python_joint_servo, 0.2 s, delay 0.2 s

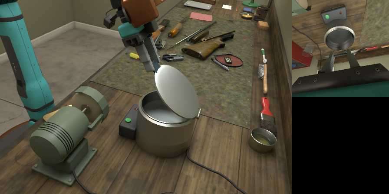R joints 13 -19 101 7 70 -15, 547 -88 246, 48 1 -87, -1 100 0, 40. Camera 711 -627 540, -25 77 -58, 93 36 9
arm.servo_j([0.231, -0.328, 1.757, 0.124, 1.220, -0.260])
arm.gripper.move(0.040)

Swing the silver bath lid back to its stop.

arm.servo_j([0.190, -0.172, 1.520, 0.101, 1.302, -0.207])
arm.gripper.move(0.037)
